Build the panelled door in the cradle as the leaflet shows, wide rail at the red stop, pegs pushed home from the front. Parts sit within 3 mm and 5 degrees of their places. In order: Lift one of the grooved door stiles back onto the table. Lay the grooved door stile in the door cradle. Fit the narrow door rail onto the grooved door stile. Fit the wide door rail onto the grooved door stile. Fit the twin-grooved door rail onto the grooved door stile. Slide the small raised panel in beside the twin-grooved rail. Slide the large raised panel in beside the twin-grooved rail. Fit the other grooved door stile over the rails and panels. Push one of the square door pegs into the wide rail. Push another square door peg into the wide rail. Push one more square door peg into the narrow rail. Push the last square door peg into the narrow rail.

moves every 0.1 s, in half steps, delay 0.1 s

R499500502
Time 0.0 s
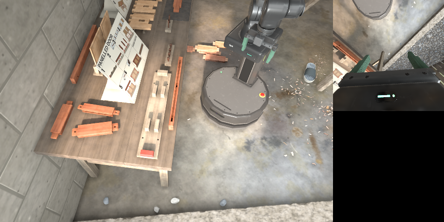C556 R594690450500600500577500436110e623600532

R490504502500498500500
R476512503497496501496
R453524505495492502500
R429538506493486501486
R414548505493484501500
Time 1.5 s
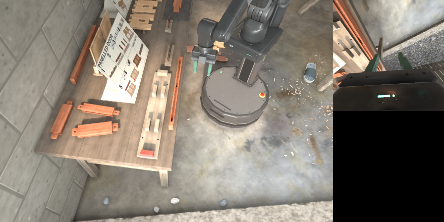C556 R537724453498598481595496469056e596610514

R409556511489482508500
R413554511489484508500
R418552511490486506500
R435544509490488506500
R455530508493490505500
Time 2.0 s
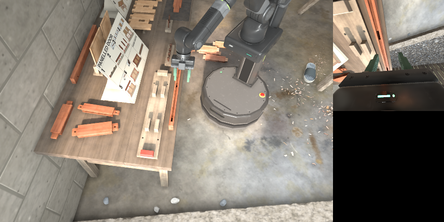C556 R513739455497596472599498484056e578621508

R478514504
R492504503
hold
hold
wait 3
R504496500
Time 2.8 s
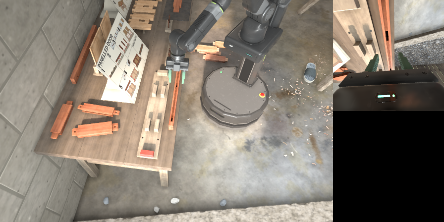C556 R508742456496595469599500487056e572625508

hold
hold
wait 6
R502514501
R499534502
R499558502
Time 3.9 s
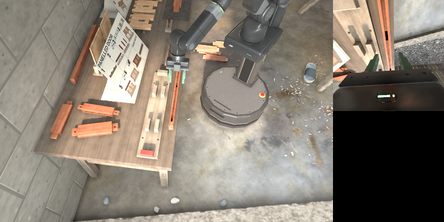C556 R509743456496595469599500487056e572625508

R500570500
R502570501
R502560501
R502544501
R502530501
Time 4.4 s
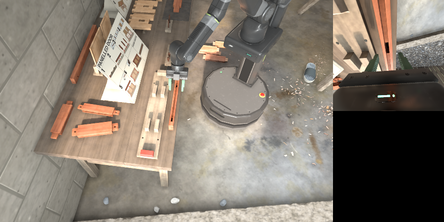C556 R508760456496595469599500487056e566634502

R502514501
R502504501
hold
R502498501499500502460
R502498501499500502460
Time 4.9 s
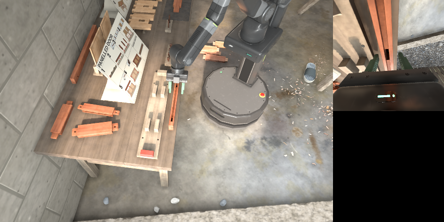C556 R508764456496595469599500487056e564637501

R502498501500500500460
R502498501500500500460
R502498501500500500473
hold
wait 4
R502486501
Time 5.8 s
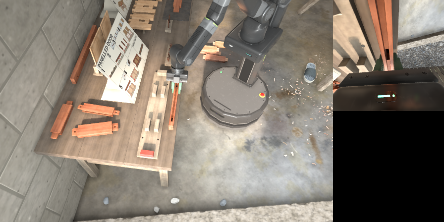C556 R508764456496595469599500487024e564637501

R502474501
R500458500
R501448503
R501452503
R502468501
